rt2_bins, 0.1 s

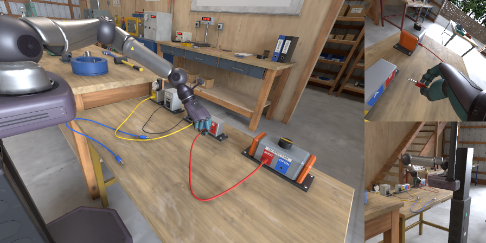R 554 -220 77, 17 -5 -98, -3 -100 4, 8, tips 14 36 124, 23 59 125, 6 58 126, -10 42 56, -22 42 51. Base. Camera 53 -588 460, 62 61 -49, 73 -68 9

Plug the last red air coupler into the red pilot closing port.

0 133 130 122 128 131 125 255 128 128 128 128 128 128 128 128 128 128 128 128 128 128 128 128 128 128
